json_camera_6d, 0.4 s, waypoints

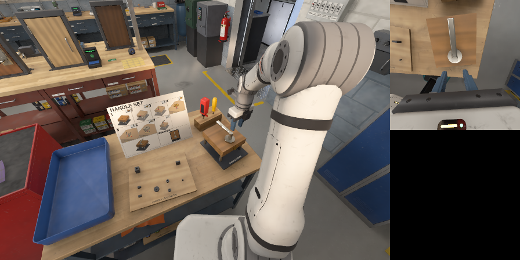R 200 -19 755, -1 68 73, 84 -40 38, 38. Base. Camera 779, 0 -68 -73
{"arm": {"position": [0.200, -0.019, 0.755], "rotation": [-0.548, -0.616, 0.567, 0.837, -0.398, 0.377], "gripper": 0.038}, "base": [0.000, 0.000, 0.000]}

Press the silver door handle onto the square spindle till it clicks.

{"arm": {"position": [0.202, -0.017, 0.753], "rotation": [-0.551, -0.615, 0.564, 0.834, -0.400, 0.379], "gripper": 0.038}, "base": [0.000, 0.000, 0.000]}
